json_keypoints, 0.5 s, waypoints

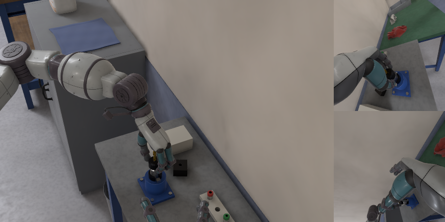R 691 -182 362, 23 96 17, 92 -16 -35, 119, tips 21 -14 152, 30 130 154, 6 130 155. L 746 148 143, -2 1 -100, -49 87 1, 41, tips 21 -27 153, 34 -88 155, 9 -88 154. Base. Camera 491 -685 1123, 25 71 -66, 94 -34 0
{"right": {"points": [663.1, -297.1, 341.0, 626.7, -171.2, 386.6, 754.8, -193.1, 337.2], "thumb": [21.3, -13.6, 151.9], "index": [29.9, 129.6, 153.6], "middle": [5.7, 130.3, 154.5]}, "left": {"points": [748.2, 147.6, 262.8, 731.5, 174.8, 143.2, 761.4, 122.1, 142.4], "thumb": [21.0, -26.9, 153.2], "index": [33.6, -88.0, 154.7], "middle": [9.0, -87.8, 154.5]}, "base": [0.0, 0.0, 0.000]}

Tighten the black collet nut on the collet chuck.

{"right": {"points": [663.4, -297.1, 340.7, 627.1, -171.2, 386.2, 755.2, -193.2, 336.8], "thumb": [21.2, -13.5, 151.9], "index": [30.0, 129.5, 153.6]}, "left": {"points": [746.6, 148.6, 262.9, 715.2, 157.8, 142.9, 777.0, 138.1, 142.8], "thumb": [21.7, -25.0, 153.2], "index": [33.6, -90.4, 154.7], "middle": [9.0, -89.9, 154.5]}}
